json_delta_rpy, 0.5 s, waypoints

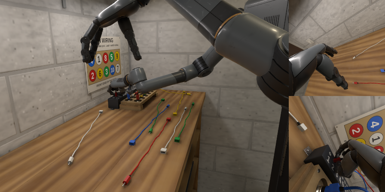R 652 -473 924, 15 -58 -80, 92 -22 33, 0, tips 12 37 107, 25 55 110, 6 45 62, -14 43 56. L 586 152 1189, 0 0 -100, -100 0 0, 96, tips 17 13 122, 29 -106 123, 6 -107 125, -18 -107 121. Base. Camera 531 669 1226, -4 -96 -27, -100 4 -2

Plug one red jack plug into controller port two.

{"right": {"position": {"x": -0.9, "y": 1.0, "z": 1.7}, "rotation": {"roll": 0.3, "pitch": 1.3, "yaw": 0.1}, "thumb": {"thumb_x": 6.4, "thumb_y": 7.1, "thumb_z": -3.5}, "index": {"index_x": -1.0, "index_y": -9.5, "index_z": -6.8}, "middle": {"middle_x": 0.0, "middle_y": -0.5, "middle_z": 3.5}, "ring": {"ring_x": 0.0, "ring_y": -0.5, "ring_z": 2.5}}, "left": {"position": {"x": 0.6, "y": -0.7, "z": 0.7}, "rotation": {"roll": 0.0, "pitch": 0.1, "yaw": 0.0}}, "base": {"forward": 0.0, "left": 0.0, "turn_left": 0.1}}
